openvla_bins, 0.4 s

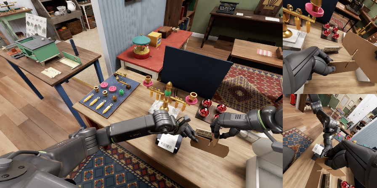R 273 147 452, -7 74 67, -82 -43 38, 0, tips 13 32 104, 20 42 105, 5 45 105, -9 36 47, -18 35 43. L 237 197 552, 68 73 -2, -32 27 -91, 0, tips 13 -31 104, 20 -42 105, 5 -42 105, -9 -36 47, -18 -35 43. Base. Head 18 46. Camera 689, 0 -69 -72

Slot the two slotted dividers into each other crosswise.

127 147 137 116 124 131 0 128 128 128 128 128 128 128 128 128 128 128 128 128 128 128 128 128 128 128 128 128 0 128 128 128 128 128 128 128 128 128 128 128 128 128 128 128 128 128 128 128 128
